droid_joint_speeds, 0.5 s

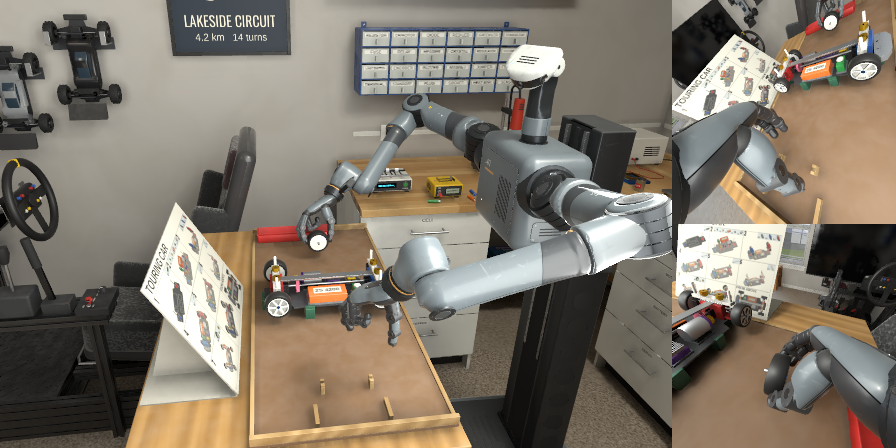R joints 80 85 -106 118 49 -14 89, 581 -184 78, -3 49 -87, 100 5 0, 55, tips 16 12 124, 27 84 125, 6 83 124, -13 42 57. L joints 37 106 -54 98 -43 45 124, 513 374 146, 0 0 -100, -74 68 0, 73, tips 17 -2 123, 28 -91 125, 6 -92 124, -13 -40 66. Torso joints 652. Base. Camera 670 1166 737, -10 -91 -41, -99 10 1

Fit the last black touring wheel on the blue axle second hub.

[-0.53, 0.00, 0.40, 0.63, -0.96, -0.60, 0.82, 0.58, 0.000, 0.000, 0.000, 0.000, 0.000, 0.000, 0.000, 0.000, 0.000, 0.000, 0.000, 0.000, 0.00, 0.00, 0.00, 0.00, 0.00, 0.00, 0.00, 0.23, 0.000, 0.000, 0.000, 0.000, 0.000, 0.000, 0.000, 0.000, 0.000, 0.000, 0.000, 0.000, 0.000, 0.000, 0.000, 0.000]
